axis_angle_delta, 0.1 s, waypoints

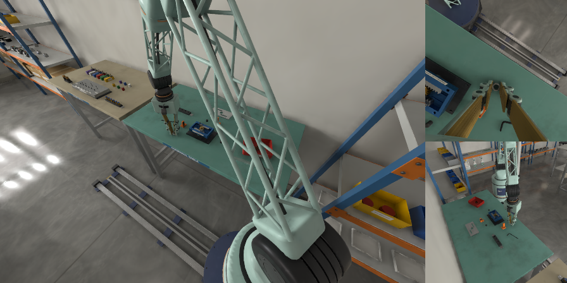R 784 167 26, 0 0 -100, 46 89 0, 22. Base. Head -21 48. Camera 54 182 686, 63 -24 -74, -35 -94 0

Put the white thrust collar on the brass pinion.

position: -0.3 -1.5 2.6; rotation: 0.60 -0.75 0.25 0.3; gripper: 1.8
base: 0.0 0.0 0.0
head: 0.2 -0.2
